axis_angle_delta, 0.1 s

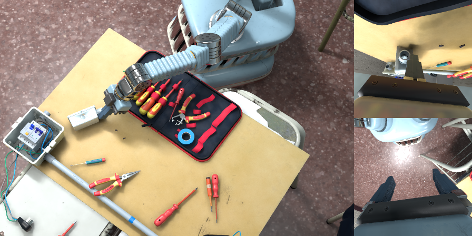R 311 37 947, 0 0 -100, 0 100 0, 94. L 672 558 808, 64 13 -75, -20 98 0, 0. Camera 626 1309 2510, -11 -37 -92, -97 26 1

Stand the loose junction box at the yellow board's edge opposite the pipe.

right position: 0.0 0.0 0.0; rotation: 0.89 -0.45 0.00 0.1
left position: -0.5 -0.2 1.4; rotation: 0.98 0.18 0.04 0.7
